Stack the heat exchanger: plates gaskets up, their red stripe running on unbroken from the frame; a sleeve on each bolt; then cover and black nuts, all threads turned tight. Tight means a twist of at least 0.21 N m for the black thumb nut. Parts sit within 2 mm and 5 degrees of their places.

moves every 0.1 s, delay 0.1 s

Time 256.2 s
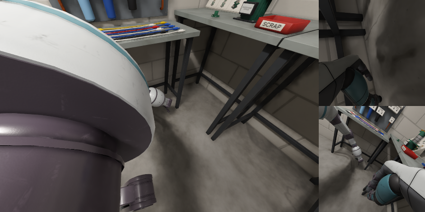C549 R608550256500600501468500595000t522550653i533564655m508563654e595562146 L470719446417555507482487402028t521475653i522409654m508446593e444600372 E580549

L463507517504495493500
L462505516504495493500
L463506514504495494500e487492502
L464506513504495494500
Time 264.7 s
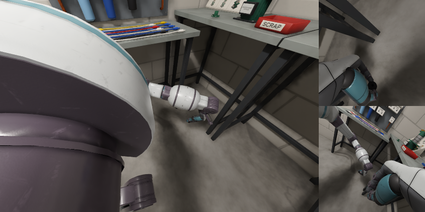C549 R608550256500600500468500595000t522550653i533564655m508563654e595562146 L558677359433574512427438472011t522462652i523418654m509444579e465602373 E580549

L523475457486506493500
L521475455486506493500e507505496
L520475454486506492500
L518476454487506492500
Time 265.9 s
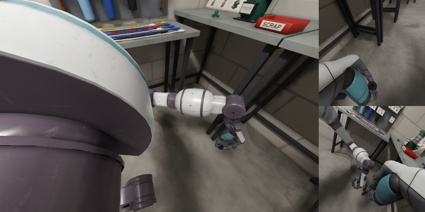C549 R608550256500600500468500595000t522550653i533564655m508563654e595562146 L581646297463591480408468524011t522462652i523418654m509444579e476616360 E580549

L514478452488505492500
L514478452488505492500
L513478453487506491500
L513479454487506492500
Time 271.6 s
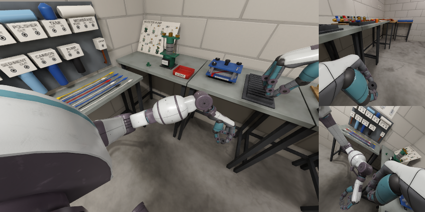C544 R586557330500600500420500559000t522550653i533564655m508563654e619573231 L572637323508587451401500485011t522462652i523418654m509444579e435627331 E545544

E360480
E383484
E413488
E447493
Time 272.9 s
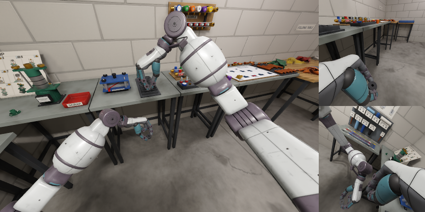C538 R483560362499600500401499483000t522550653i533564655m508563654e577576318 L477636347543586473446500416011t522463653i523419654m509444579e377629253 E499537

L492465490499488495500
L491459488498486494500
L491456487498484494500
L491455487498484494500
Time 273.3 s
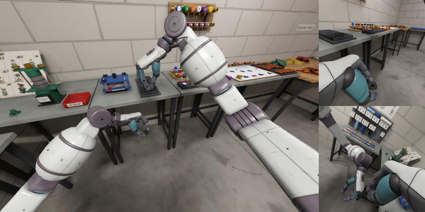C538 R483560362499600500401499483000t522550653i533564655m508563654e577576318 L475621343553582480462502407011t523463653i523419654m509444579e374628249 E499537

L490456487498484494500
L490455487498484494500
L491456487497485493500
L492459487498486494500
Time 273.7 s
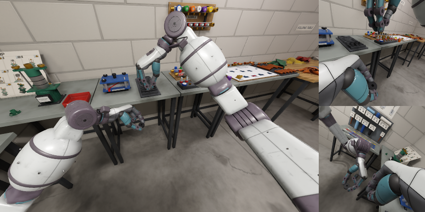C538 R483560362499600500401499483000t522550653i533564655m508563654e577576318 L471601338564577493487502401011t523463653i523419654m509444579e370627245 E499537

L493463489498487495500
L495471491498490496500
L497480494499493497500
L498490498
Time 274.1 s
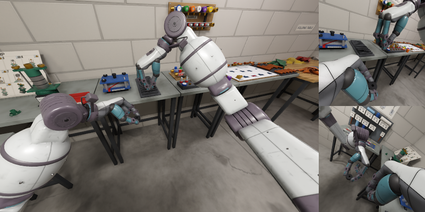C538 R483560362499600500401499483000t522550653i533564655m508563654e577576318 L468587334570572503505499400011t523463653i523419654m509444579e369626247 E499537

hold
L500500500
hold
Lt501488497
Re513488500
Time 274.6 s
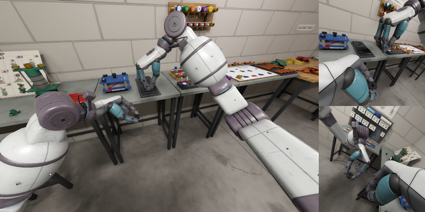C538 R483560362499600500401500483000t522550653i533564655m508563654e577576318 L468585334570571504506499400011t523463653i523419654m509444579e369625247 E499537

Re524475500
Re527469500 Le503503500
Re525469499
R500500500e524468498
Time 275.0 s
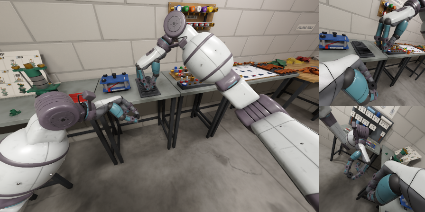C538 R483560362500600500401500483000t522550653i533564655m508563654e585567318 L468585334570571504506499400011t522463653i523419654m509444579e370626247 E499537

Re522467497
Re519467497 L500500500
Re518467496 L500500500500499500500
Re515467496
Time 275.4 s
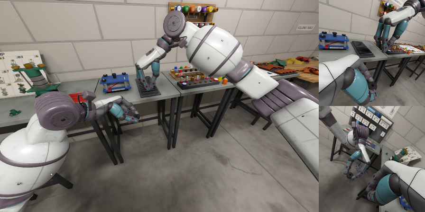C538 R483560362500600500401500483000t522550653i533564655m508563654e596549317 L468585334570571504507499400011t522463653i523419654m509444579e370626248 E499537

Re514466495
Re511465495
Re510466494
Re507465494 Lt500488497
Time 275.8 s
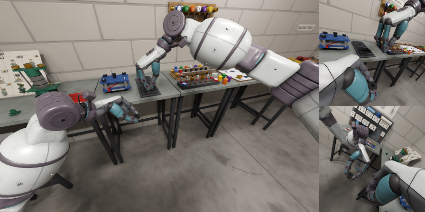C538 R483560362500600500401500483000t522550653i533564655m508563654e600538315 L468585334570571505507499400011t522463653i523419654m509444579e370626247 E499537

R500500500e504468495
Re503479496
hold
hold
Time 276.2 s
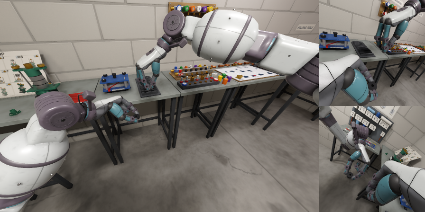C538 R483560362500600500401500483000t522550653i533564655m508563654e602525313 L468585334570571505507499400011t521463653i523419654m509444579e370626248 E499537

hold
B502500501
B509499504
B519498510
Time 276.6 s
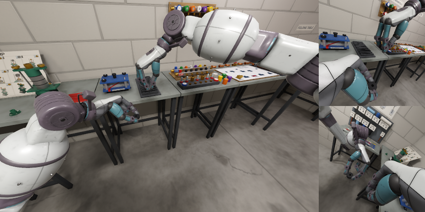C537 R483559362499600501401499483000t522550653i533564655m508563654e602525314 L468584334570571505507500400011t521463653i523419654m509444579e370626249 E499537

B531497516
B542496521
B550495525
B557494528
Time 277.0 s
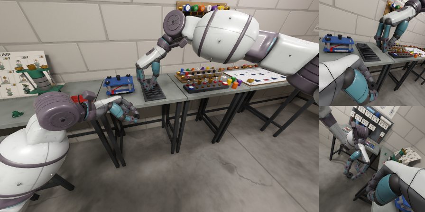C537 R483559362499600501401499483000t522550653i533564655m508563654e603525309 L468584334570571505507500400011t521463653i523419654m509444579e370626246 E499537

B562494531
B565494532
B565494533
B564495532
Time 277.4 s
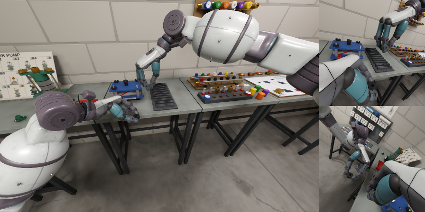C538 R483560362499600500401499483000t522550653i533564655m508563654e602525313 L468585334570571505507499400011t521463653i523419654m509444579e370626247 E499537

B561495531
B556495528
B548495525
B539496520
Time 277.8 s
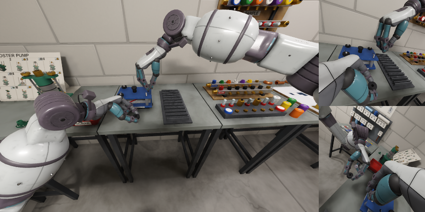C538 R483560362500600500401500483000t522550653i533564655m508563654e603525309 L468585334570571504507499400011t521463653i523419654m509444579e370626246 E499537

B529497515
B518498509
B508499504
hold
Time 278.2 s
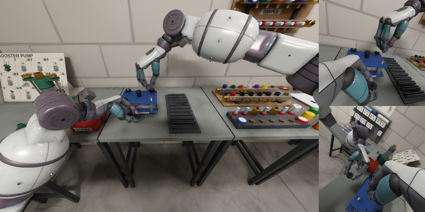C538 R483560362500600500401500483000t522550653i533564655m508563654e602525312 L468585334570571504507499400011t521463653i523419654m509444579e370626247 E499537

hold
hold
hold
hold
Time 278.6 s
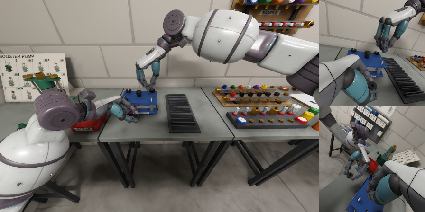C538 R483560362499600500401499483000t522550653i533564655m508563654e602525313 L468585334570571505507499400011t521463653i523419654m509444579e370626248 E499537

hold
hold
L501508501
L502517503499499500500
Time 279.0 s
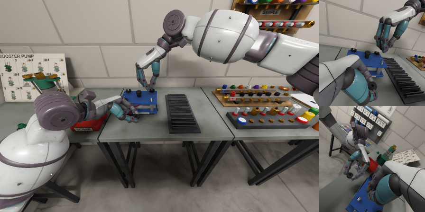C538 R483560362499600500401499483000t522550653i533564655m508563654e602525313 L468586334570571505507499400011t521463653i523419654m509444579e370627247 E499537

L504525505499499499500
L504528506500499499500
L503527504
L502522503499499500500
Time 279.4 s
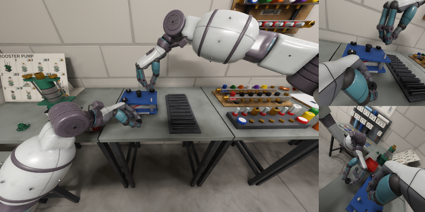C538 R483560362499600500401499483000t522550653i533564655m508563654e602525313 L470597336571570505508498400011t521463653i523419654m509444579e372631240 E499537

L502516502
L501510501
L500505500
hold
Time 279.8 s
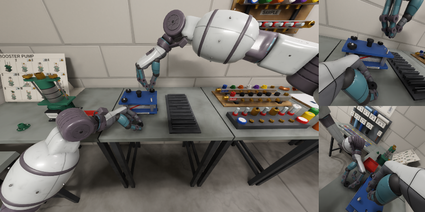C538 R483560362499600500401499483000t522550653i533564655m508563654e602525313 L470601337571570504509497400011t523463653i523419654m509444579e373633238 E499537

hold
Rm500500499 L501502500t499492498i501509498
Rt500495500i501506500m501507500 L501501500t500497499i501503499
Rt500482501i501517501m501514501 L501500500t500501500i500499500
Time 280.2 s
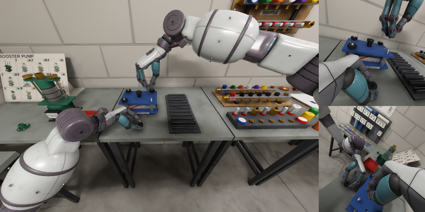C538 R483560362499600500401499483000t522550653i533565655m509565654e602525313 L470601337571570504509497400011t523463653i523418654m509444579e373633238 E499537

Rt500476501i501524501m500527501
Rt500479500i499517500m500521500 Lt500501500i500499500
Ri499513499m500514499 L499499500
L497491499t500503500i499497500
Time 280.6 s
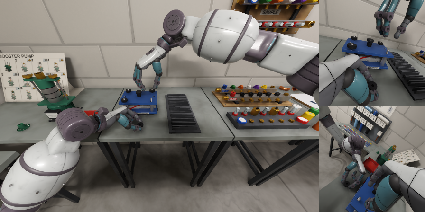C538 R483560362499600500401499483044t521525653i533588655m509590654e602525313 L470601337571571504509497400014t523465653i523416654m509444579e373633238 E499537

Ri500504500m500502500 L495483497500501499500t499510500i498492500m500501504
L496481489500505495500t499511500i499491500m500500507
L498483479500509491500t499507500i499494500m500500507
L501488473500512488500i500499500m500500507
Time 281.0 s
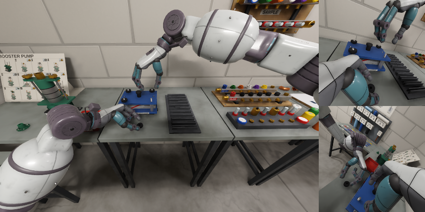C538 R483560362499600500401499483049t521523653i533592655m509592654e602525313 L469593331576565499502497400028t522475653i522408654m509445585e370631237 E499537

R499501499 L504494470500513487500m500501506
R497506493500503500500 L506497469500514486500t500501500m500501505
R494513486500506500500 L506497469499514486500e506512471
R489522477500509500500 L506498468499514486500m500500502e510513472
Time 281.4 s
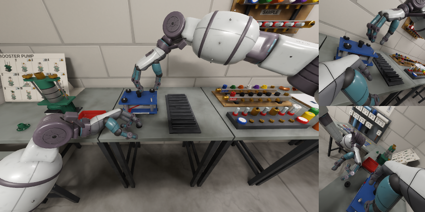C538 R482561360499600500401499486049t521523653i533592655m509592654e603525313 L471591319584552486484498401028t522476653i522408654m509446591e369633227 E499537

R486530470500511500500 L505501466500515486500e511513470
R485537467500512500500 L501509461501515488500e510512461
R485541468500512500500 L496518457502514490500e510511453
R487543472500511500500 L491526456503512493500e509508447
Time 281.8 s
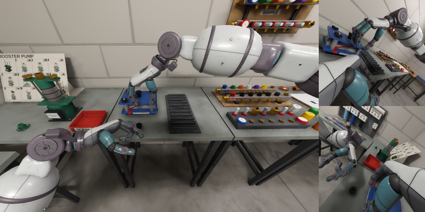C538 R475578346500600500400500505049t521523653i533592655m509592654e608526310 L472593300587535466462505408029t522476653i522408654m509446593e374640207 E499537

R489542476500509500500 L488532458503511496500e507503447
R492533483500506501500 L486534461504509499500e506499449
R495523489500504501500 L486533465504507500500
R498512495 L489526473503505501500
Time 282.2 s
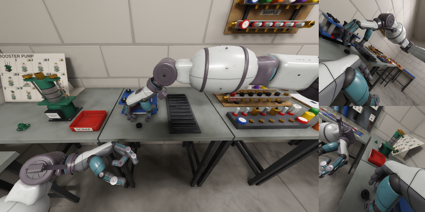C538 R472593338500600500401500516049t521523653i533592655m509592654e608529311 L466606283584534458452513413029t522476653i522408654m509446593e377640184 E499537

L492518481502504501500
L496510490
hold
R500500500
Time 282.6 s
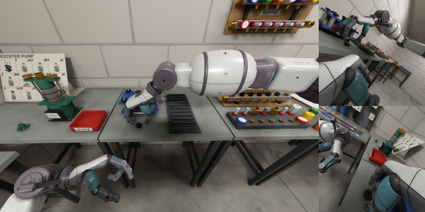C538 R471593338500600500401500516049t521523653i533592655m509592654e608529311 L464611278583535456449514415029t522476653i522408654m509446593e378639178 E499537

hold
hold
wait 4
R499505499t500505500i500496500m500497500
R498511499t500506500i500494500m500495500
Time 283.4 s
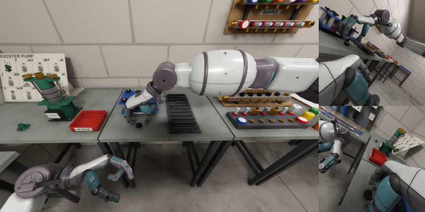C538 R471593338500600500401500516049t521523653i533592655m509592654e608529311 L464611278582536456448514415029t522476653i522408654m509446593e378639178 E499537

R497514500499500499500i500494500
R498512500t500504500i500494500m500495500
R499507500t500504500i500494500m500495500
Rt500504500i500494500m500495500
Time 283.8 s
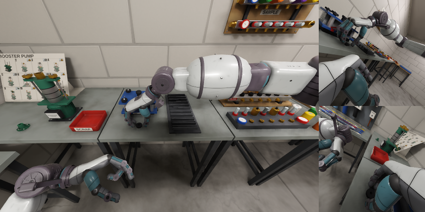C538 R471598338501600499401501516036t522529653i533585655m509587654e606532312 L464611278582536456448514415029t522476653i522408654m509446593e378639178 E499537

R499500500t500504500i500494500m500495500 L500500500
Rt500504500i500494500m500495500e500497500
Rt500504500i500494500m500495500
Rt500499500i500499500m500495500
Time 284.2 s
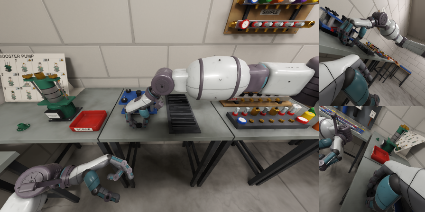C538 R470599338501600500401501516025t522534653i534578655m509580654e606532312 L464611278582536456448514415029t522476653i522408654m509446593e378639178 E499537

Rt500499500m500495500
Rt500506499i500496499m500499500
Rt501512498i499494499m500499499
R500499500t500509498i500496499m500501499
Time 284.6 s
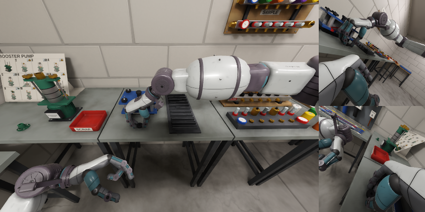C538 R470599338501600500401501516024t521533654i534576655m509577655e606531312 L464611278582536456448514415029t522476653i522408654m509446593e378639178 E499537

R501493500t501508498i499495498m500498498
R502484502500499500500t501508498m500497498
R505473507500497500500t502509498i499494498m499496498
R508465512500495500500e505487496
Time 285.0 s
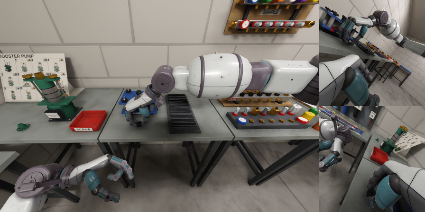C538 R471596338501600500401501515022t521535653i534576655m509578654e606530311 L464611278582536456448514415029t522476653i522408654m509446593e378639178 E499537

R512461518500493500500m500497499e505489496
R515460522500491500500t502510498e504494497
R517462524500489500500t502511497i499493498m500496499e501497499
R518463525500489500500t502512497e497495501
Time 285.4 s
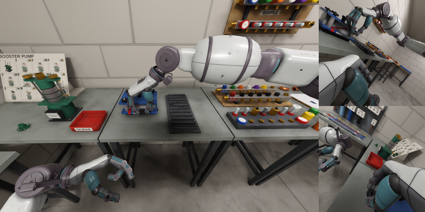C538 R477577346500600500400500503021t521535653i534575655m509578654e608526310 L464612278582536456448514415029t522476653i522408654m509446593e378639178 E499537

R517466525500489500500t502512497e495494502
R516470524500490500500
R513477518501492499500
R509485512500495499500
